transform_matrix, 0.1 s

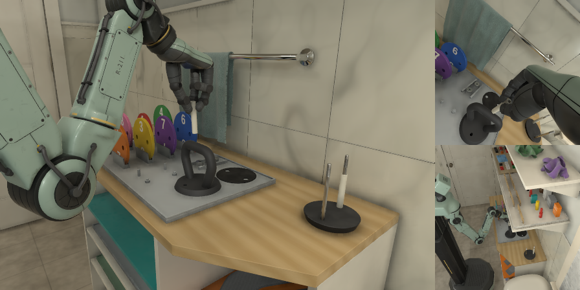R 508 233 231, 16 6 -99, 95 27 17, 2, tips 20 43 148, 31 63 150, 8 65 150, -13 50 69. Base. Camera 224 -427 345, 45 84 -29, 88 -47 1
matrix: -0.274 0.949 0.158 0.508 0.962 0.267 0.061 0.233 0.015 0.169 -0.986 0.231; gripper: 0.002; thumb: 0.020 0.043 0.148; index: 0.031 0.063 0.150; middle: 0.008 0.065 0.150; ring: -0.013 0.050 0.069
base: 0.000 0.000 0.000

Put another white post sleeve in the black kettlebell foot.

matrix: -0.223 0.959 0.172 0.550 0.975 0.218 0.047 0.181 0.008 0.178 -0.984 0.241; gripper: 0.000; thumb: 0.021 0.052 0.145; index: 0.030 0.058 0.148; middle: 0.008 0.062 0.148
